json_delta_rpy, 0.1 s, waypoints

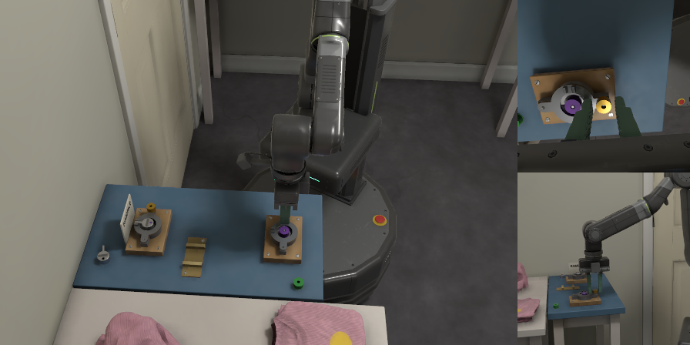R 480 137 829, 0 -1 -100, -88 -48 0, 28. Base. Camera 1190 514 1792, -58 -37 -72, -53 85 0

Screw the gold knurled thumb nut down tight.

{"arm": {"position": {"x": -0.1, "y": -0.9, "z": -0.4}, "rotation": {"roll": 0.0, "pitch": 0.0, "yaw": -0.2}, "grip": 0.10}, "base": {"forward": 0.2, "left": -0.1, "turn_left": 0.0}}
